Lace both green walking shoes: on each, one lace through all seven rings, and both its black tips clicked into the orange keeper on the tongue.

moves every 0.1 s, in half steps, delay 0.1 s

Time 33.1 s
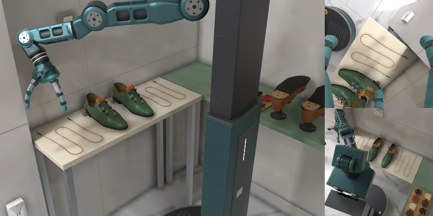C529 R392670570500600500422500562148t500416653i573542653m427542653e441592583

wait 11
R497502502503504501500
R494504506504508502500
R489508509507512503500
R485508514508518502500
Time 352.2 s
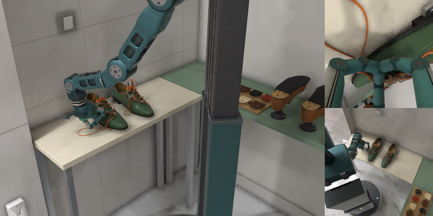C529 R425723620536576554525437573000t500493637i508505638m493504638e462639576

R478512436487504513500
R476508437486506511500
R476506437486506511500
R474506438487506513500
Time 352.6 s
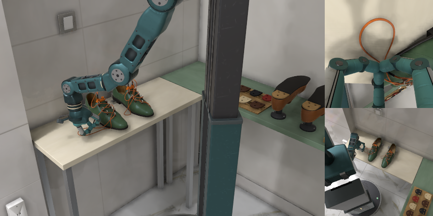C529 R420725607531583545533446577000t500493637i508505638m493504638e463641572

R476508437489506512500
R476506437488506510500
R473504436488508510500
R473504436490508511500
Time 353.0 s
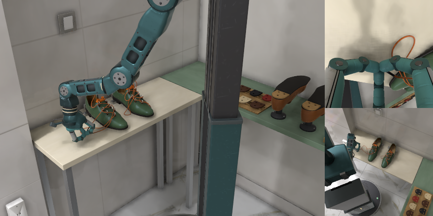C529 R414726594526589537540455580000t500493637i508505638m493504638e465642568

R474506438490508511500
R474506438490508511500
R474504438490510511500
R475504435490510511500
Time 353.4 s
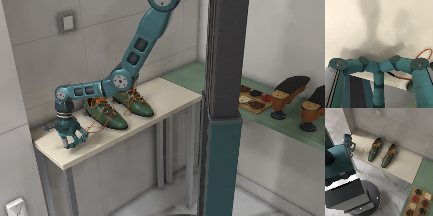C529 R409728581521593529548464580000t500493637i508505638m493504638e465643565

R473502436489512509500
R475500440489516509500
R482494450485528514500
R495494467482536516500
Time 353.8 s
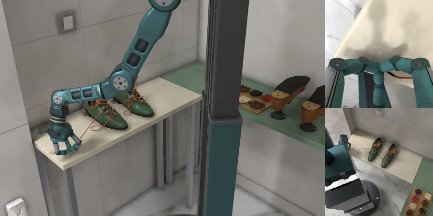C529 R403728568517596521558473577000t500493637i508505638m493504638e464643561

R514500503484532515500
R529510534488524510500
R529520541492514505500
R520524530
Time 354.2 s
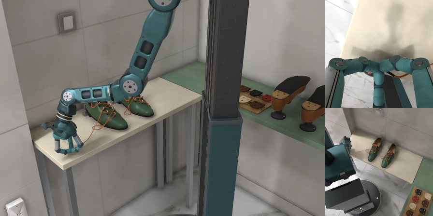C529 R407729569511599507575487565000t500493637i508505638m493504638e473647562

R509518513500502500500t500500498i496498496m504498496
Rt500496499i501501498m499501498
R500502500t500493500i504503499m495503499
Ri505503500m495503500
